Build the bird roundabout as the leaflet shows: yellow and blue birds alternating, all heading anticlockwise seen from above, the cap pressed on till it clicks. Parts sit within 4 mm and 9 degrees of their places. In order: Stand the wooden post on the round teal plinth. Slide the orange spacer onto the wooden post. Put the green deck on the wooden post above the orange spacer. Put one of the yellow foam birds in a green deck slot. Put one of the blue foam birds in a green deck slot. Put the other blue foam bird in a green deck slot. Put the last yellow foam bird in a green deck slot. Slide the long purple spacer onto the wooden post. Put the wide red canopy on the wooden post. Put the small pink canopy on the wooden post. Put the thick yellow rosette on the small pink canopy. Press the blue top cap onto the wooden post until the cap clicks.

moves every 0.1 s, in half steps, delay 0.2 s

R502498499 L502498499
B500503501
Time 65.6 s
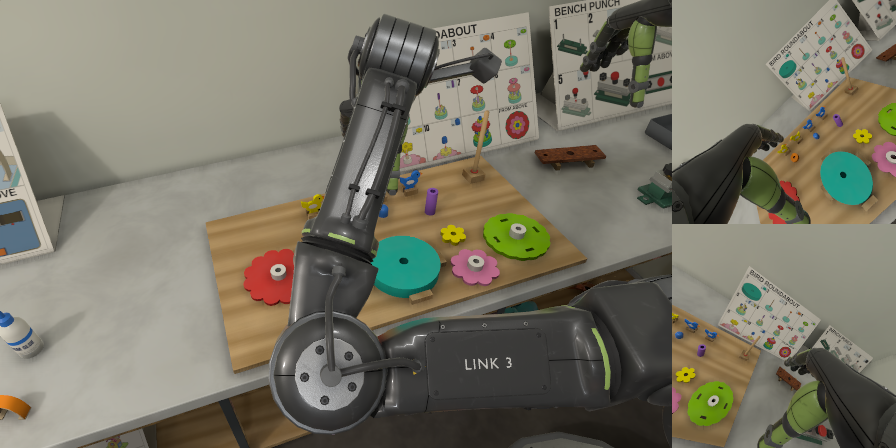C543 R598577408500600501485499599096t515488623i521606624m504606625r487607622l472604602e677550392 L513593384499600500514500401096t515512623i521394624m504394625r487393622l472396602e495585300

B499509503
B498518506
R496498495 B497528509
B496537512
B494543515
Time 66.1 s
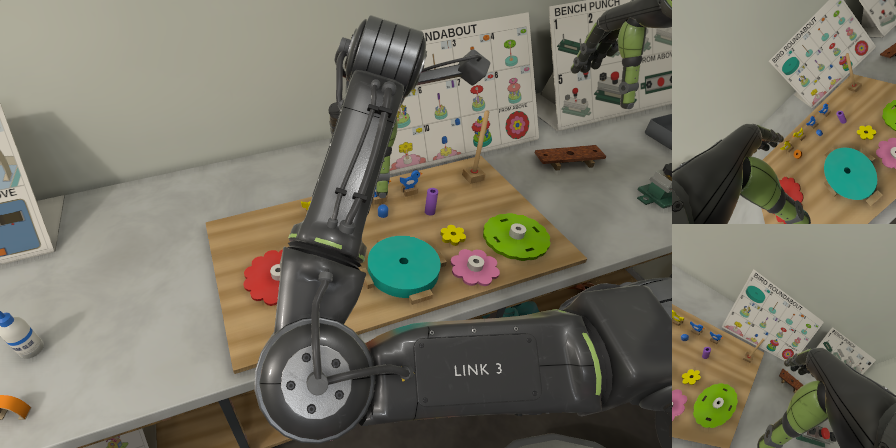C543 R592577407499600500484499599096t515488623i521606624m504606625r487607622l472604602e672550391 L507593382499600500516500401096t515512623i521394624m504394625r487393622l472396602e491585297

L499498496 B494548517
B494553518
B493556519
B492557519
B493556519
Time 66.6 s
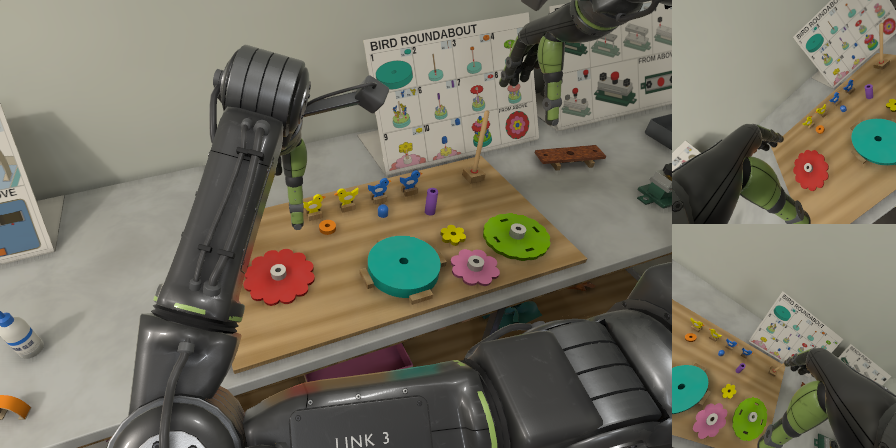C543 R561577397500600501478499597096t515488623i521606624m504606625r487607622l472604602e643550387 L477593367499600500522500402096t515512623i521394624m504394625r487393622l472396602e468585283

B494554518
B494551517
B494546515
B495539513
B496531511
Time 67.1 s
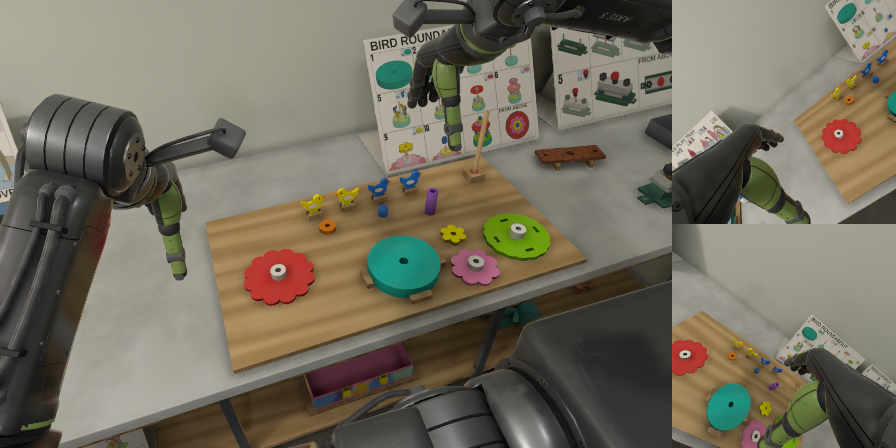C543 R526577383500600501471499596096t515488623i521606624m504606625r487607622l472604602e609550379 L445593347500600500528500404096t515512623i521394624m504394625r487393622l472396602e441585263

B498523508
B499514505
B499506502
hold
hold
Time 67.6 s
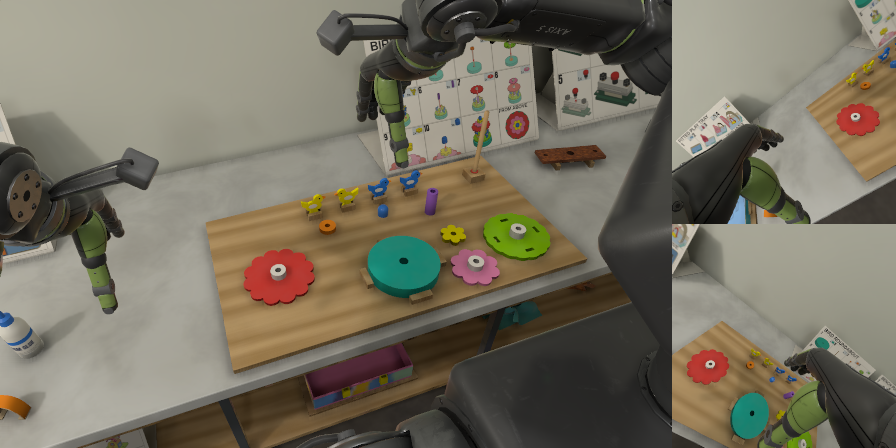C543 R511577376500600501468499595096t515488623i521606624m504606625r487607622l472604602e592550374 L431593338500600500531500405096t515512623i521394624m504394625r487393622l472396602e428584252

hold
hold
hold
hold
hold
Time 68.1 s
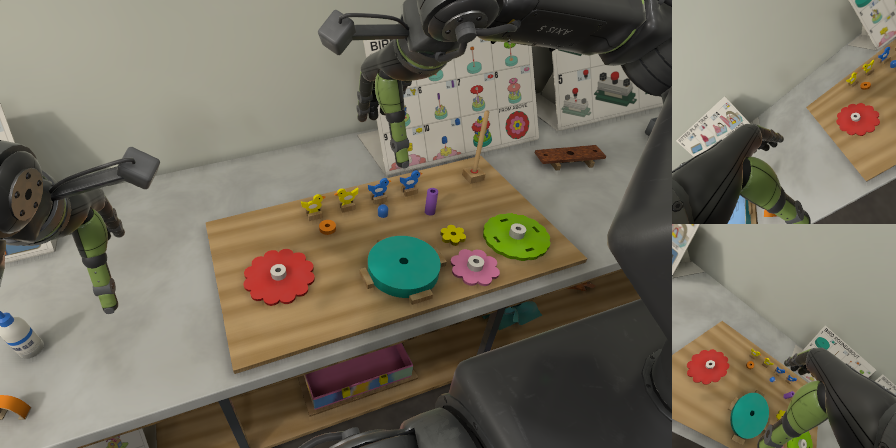C543 R511577376500600501468499595096t515488623i521606624m504606625r487607622l472604602e591550374 L431593338499600500531500405096t515512623i521394624m504394625r487393622l472396602e428585252

hold
R502492499 L502492499
R501478498e496480499 L502478499e500484500
R501462498e498462499 L502462499e500468500
R504452499e498454499 L502450499e500456500
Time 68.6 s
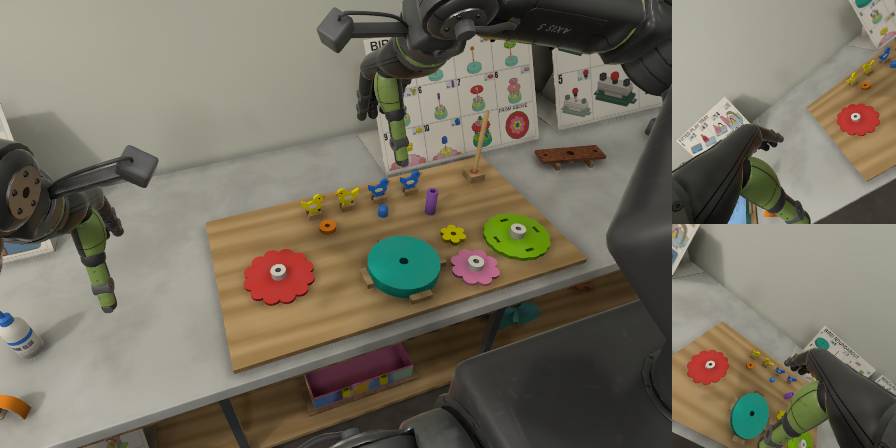C543 R511576376500600500468499595096t515488623i521606624m504606625r487607622l472604602e591550373 L431592338500600500531500405096t515512623i521394624m504394625r487393622l472396602e428585251

R504452501e498456499 L504450499e500456500
R504456499e498458499 L504456499e500462500
R503470497e498466501 L502470499e498476501
R501486498e496482501 L502486499
R502496499
